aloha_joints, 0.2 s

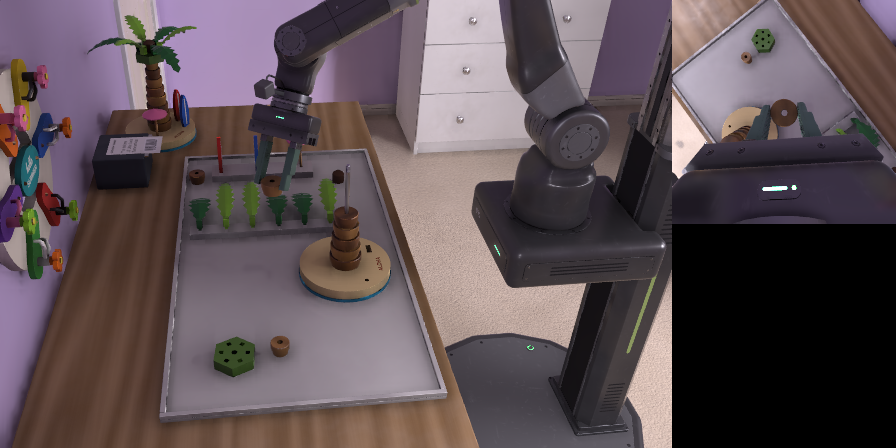R joints -1 33 85 33 49 105, 593 49 205, 27 42 -87, 84 -54 0, 38. Torso joints 436. Base. Camera 625 1091 838, -11 -81 -57, -99 12 2
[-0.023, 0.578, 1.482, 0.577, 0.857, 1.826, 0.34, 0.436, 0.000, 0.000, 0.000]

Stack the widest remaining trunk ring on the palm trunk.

[-0.034, 0.435, 1.558, 0.551, 0.919, 1.862, 0.25, 0.436, 0.000, 0.000, 0.000]
